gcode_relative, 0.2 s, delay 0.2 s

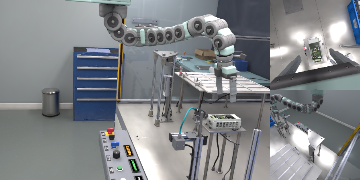R 187 -671 1241, 17 -13 -98, -61 -79 0, 110. Base. Camera -1050 -1144 1607, 74 61 -28, 65 -76 7

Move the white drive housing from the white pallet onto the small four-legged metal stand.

M2
